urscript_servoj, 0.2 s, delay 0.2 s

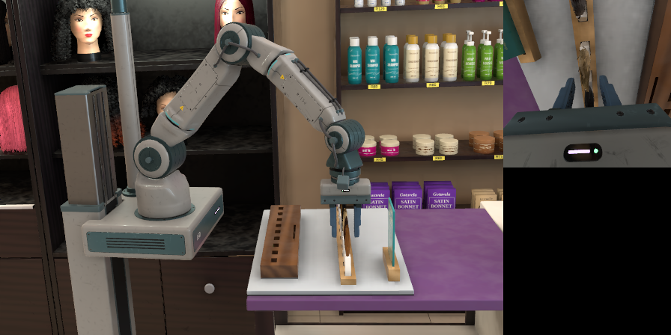R joints 8 36 -18 96 13 50 -126, 562 -189 64, 0 -1 -100, -99 -10 0, 40. Torso joints 545. Base. Camera 659 -1633 632, -20 94 -27, 98 20 -5
servoj([0.1357, 0.6228, -0.3078, 1.6797, 0.2231, 0.8734, -2.2078])
rq_move(163)
set_torso([0.545])
set_base([0.000, 0.000, 0.0000])

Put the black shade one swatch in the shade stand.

servoj([0.1345, 0.6215, -0.3069, 1.6904, 0.2235, 0.8550, -2.2076])
rq_move(255)
set_base([0.000, 0.000, 0.0002])
